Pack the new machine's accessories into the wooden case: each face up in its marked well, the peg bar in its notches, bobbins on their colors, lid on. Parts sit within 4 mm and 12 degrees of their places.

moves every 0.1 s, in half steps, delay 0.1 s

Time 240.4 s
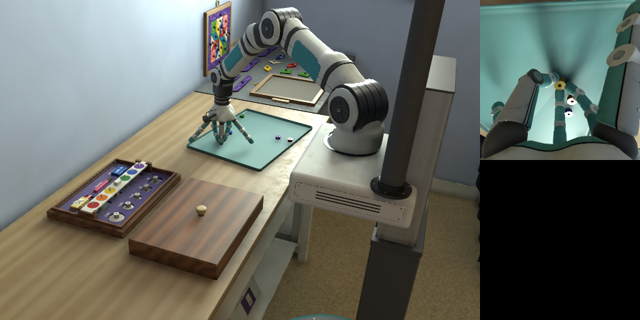C528 R489712681500600500497500600016t500484647i610464632m509513647r490513647l389464631e532587612

Ri494502505l506502505
Rt500509495i497501502r505493496l506502505
Ri498501501m495493496l506502505
Ri498500501l506502504
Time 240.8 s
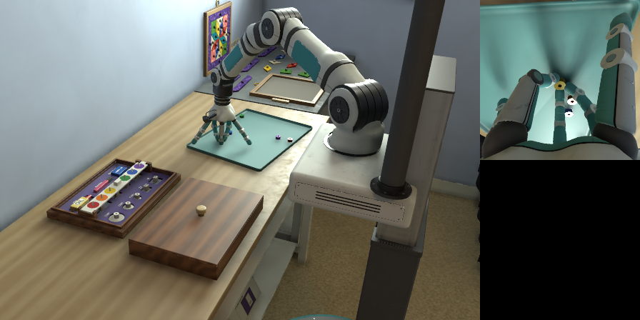C528 R489712681500600500497500600016t500485646i601467639m509513646r490513646l396466637e532587612

Ri496501503m495493495r506493495
R500496498t500510494i495502503
R499486494i497501502r506492495l504501503
R493472489500496500500l505502503
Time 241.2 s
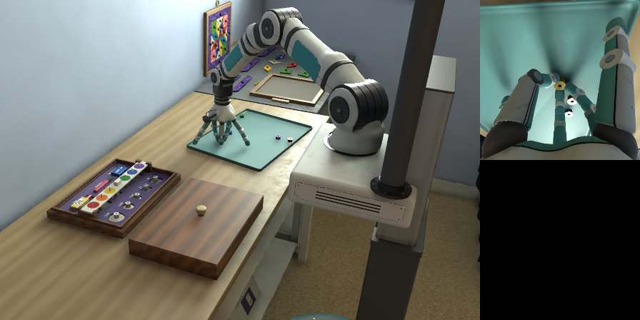C528 R489712681500600500497500600016t500485646i596469642m509513646r490513646l401468640e532587612

R483458474500492500500i499500501l504501502
R470450456500486500500t500510495i499500501l500500499
R452450435500478500500i500500499l501500500
R441454417500474500500i503499498l503501502
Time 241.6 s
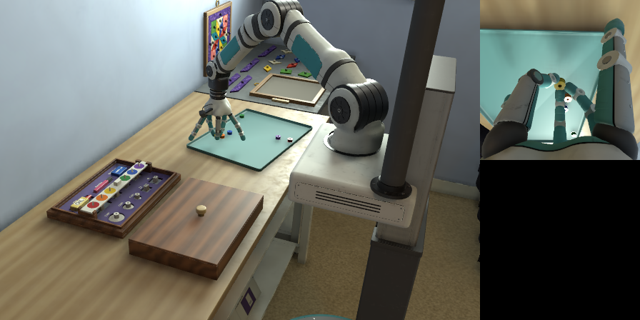C528 R484703674500600500488500599016t500485646i596468642m509513646r490513646l405469642e531580608

R432458404500470500500l505502502
R429464400500466500500
R425470397498466500500
R425474397498466500500
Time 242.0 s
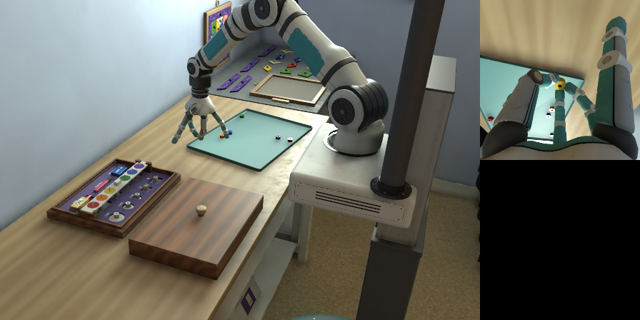C528 R468695653500600501465499594016t500485646i598468641m509513646r490513646l410471645e525570596

R425478395500466500500
R425480395500466500500
R425484395498466500500
R425486395498464500500
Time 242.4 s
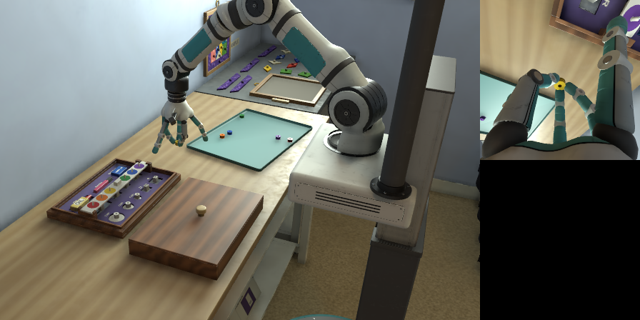C528 R451690630500600501442499581015t500485646i599468641m509513646r490513646l410471644e518565584

R425490395498464500500
R423492397500466502500
R423494397500466502500
R425496395498466500500
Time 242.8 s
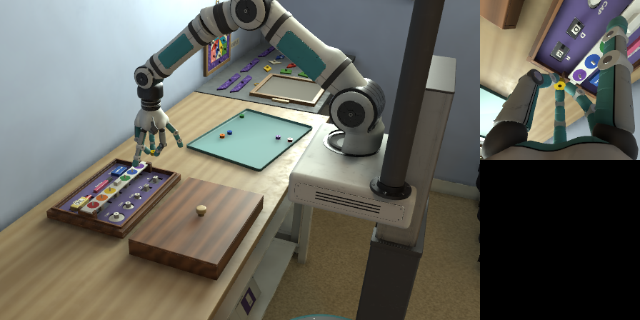C528 R434689607500600501422500563015t500485646i599468641m509513646r490513646l410471644e510566573

R427502397498466500500
R427506399500466502500
R436512409500470502500
R446516422498474502500
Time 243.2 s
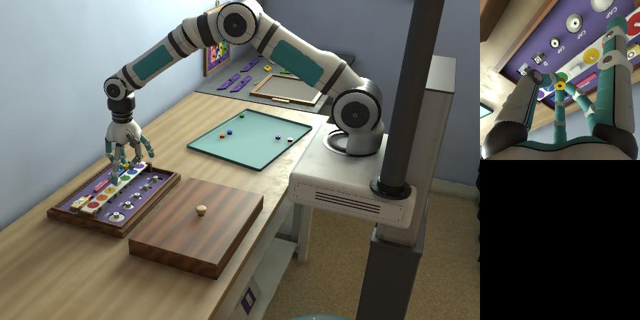C528 R417690584500600501409500541015t500485646i599468641m509513646r490513646l410471644e502572562

R461520444498480502500
R473520464500486500500
R487516480
R495514491500498502500
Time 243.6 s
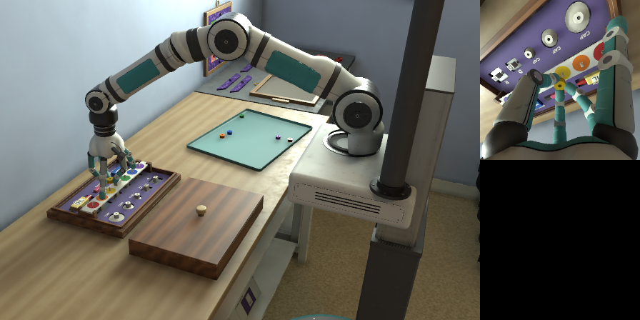C528 R409694573501600501404501528015t500485646i599468641m509513646r490513646l410471644e496580556

hold
hold
hold
R504498501
hold
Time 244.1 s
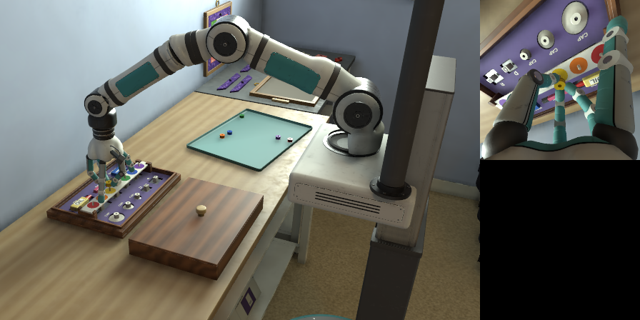C528 R408696572500600501404500528015t500485646i599468641m509513646r490513646l410471644e496582556

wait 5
R503498505
hold
hold
hold
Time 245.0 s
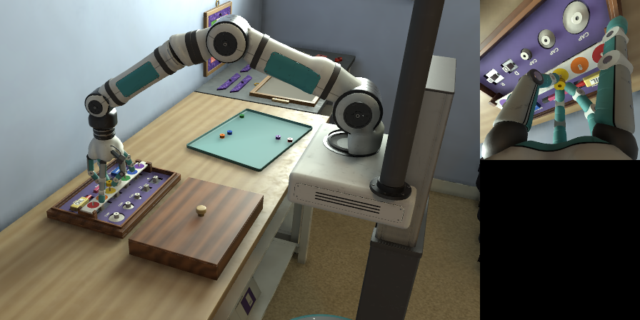C528 R409696573500600500404500528015t500485646i599468641m509513646r490513646l410471644e496582556

R504502499
R505504497
R505510497
R502514500
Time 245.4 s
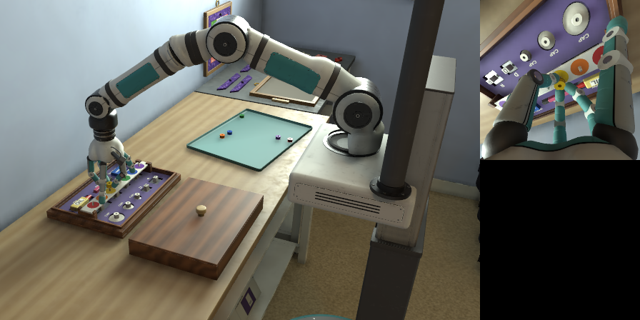C528 R409697572500600501404500528015t500485646i599468641m509513646r490513646l410471644e496582556

R502514502
R502510502
R504506501
hold
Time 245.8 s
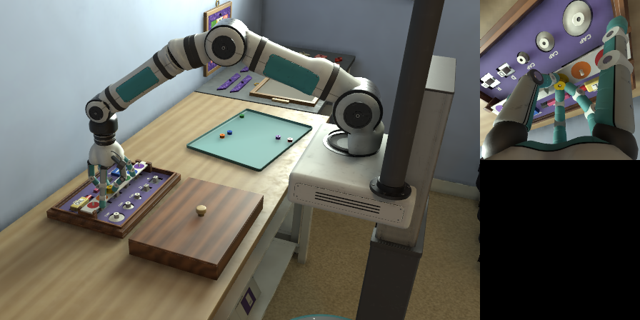C528 R409700572500600500404500528015t500485646i599468641m509513646r490513646l410471644e495584556

R502498500
hold
Rt500508496m496495497r504494496
Rt500503499m499498499r501498499
Rt500499500m500501500r500501500
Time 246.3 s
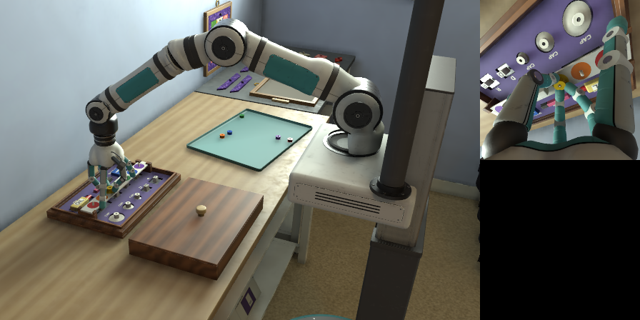C528 R409700572500600500404500528016t500485646i599468641m509513646r490513646l410471644e495584556

hold
Rm500501500r500501500
Rt500499500m501501500r499501500
Rt500496500m502502500r498502500l498499499
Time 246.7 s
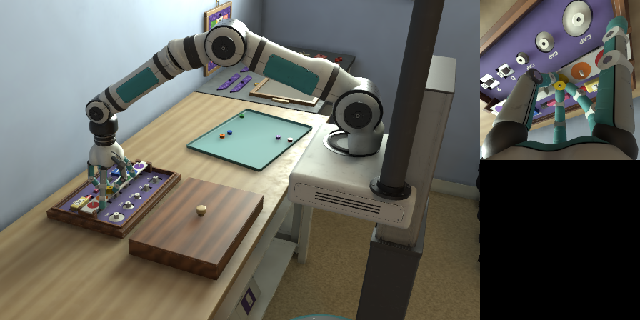C528 R409700572500600500404500528019t500483647i599468641m510515647r489515647l410471644e495584556

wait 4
Rt500501500
hold
hold
R502488500
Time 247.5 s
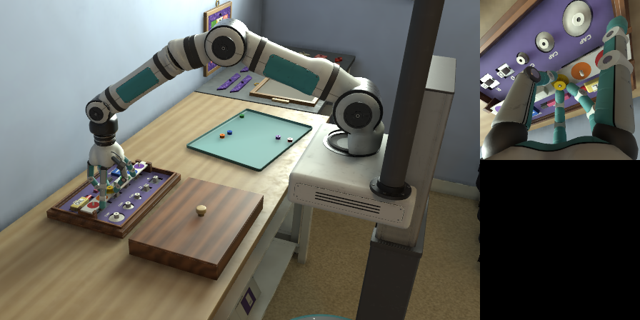C528 R409700572500600500404500528024t500480647i599468641m512516647r488516647l409470644e495584556

R504476503
R512464516500502500500t500499500i506498495l491497495
R524458533500504500500t500498500i509497493m501501500r500501500l485495491
R541462558500510500500i507498495l485495490
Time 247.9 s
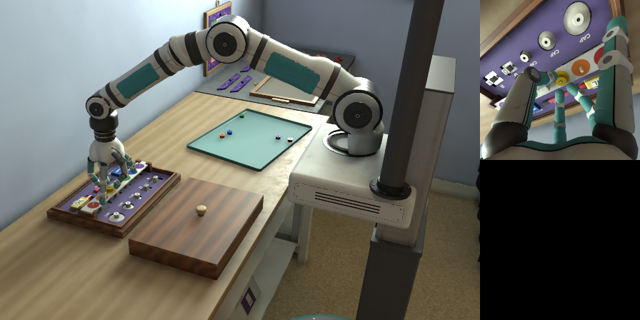C528 R410696573500600501404500528024t500480647i600467640m512516647r487517647l407470643e496581556

R554472578500514500500m501501500l488496491
R564482595500516500500i507498493l492497494
R571488604500518500500i505498496
R574494609500520500500i506498495l497499498
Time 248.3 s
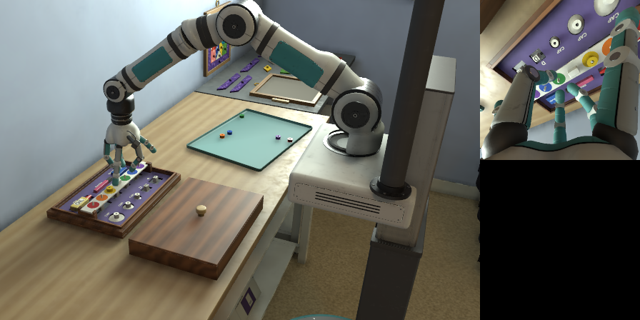C528 R420690589500600501407500537027t500478647i607465635m513517647r488517647l390464632e503572564

R576500609500518500500
R574504609500518500500
R574506609500520498500l499500499
R574508609500520498500i501500499
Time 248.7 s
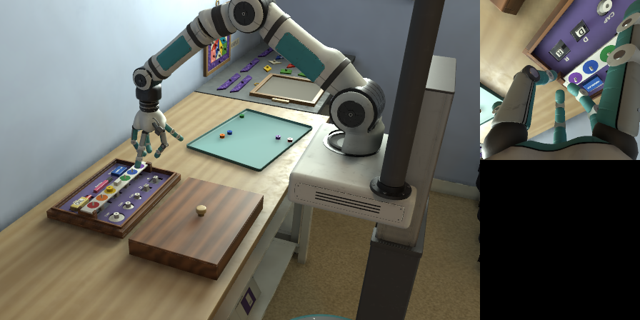C528 R436690613499600500414499550027t500478647i612464630m513517647r487517647l388464630e510568575

R574510607500518500500
R574512607502518500500
R574514607502518500500i502499498
R572516607500518500500
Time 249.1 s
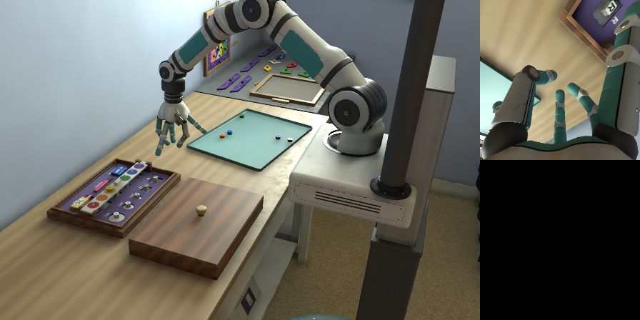C528 R452693637500600500422500562027t500478647i611464631m513517647r487517647l389464631e517569587

R572516607500518498500
R572518607502518498500i501500499
R573520605502520500500
R573522605502520500500
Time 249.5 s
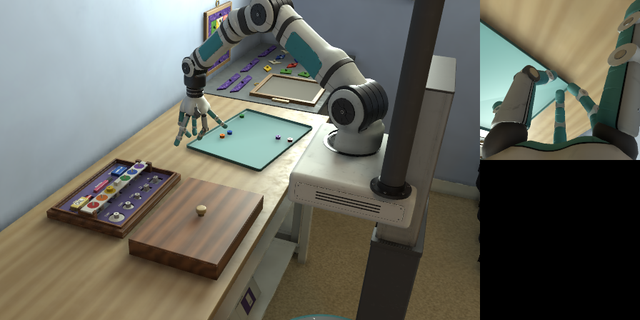C528 R468697661500600500431500572027t500478647i613463629m513517647r487517647l389464631e524575599

R569522602500518500500
R561524589500516500500i502499498
R552522576502514500500
R541520556502510500500
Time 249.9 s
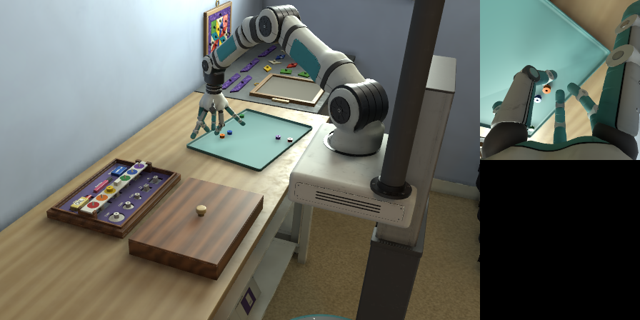C528 R483702683500600499442501581027t500478647i611464631m513517647r487517647l389464631e530586611

R529516538502506500500
R517512523502504500500
R509508511
R504504503
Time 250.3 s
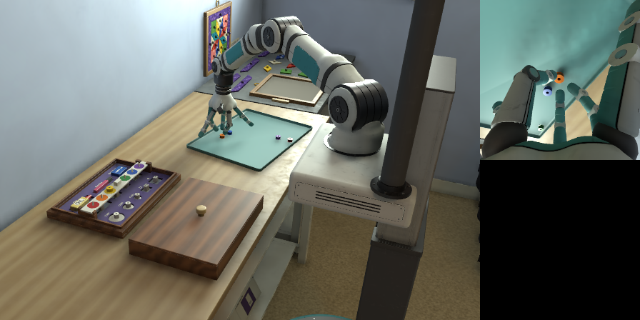C528 R489707693500600500447500585027t500478647i613463629m513517647r487517647l389464631e534594616

hold
hold
hold
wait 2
R499496496
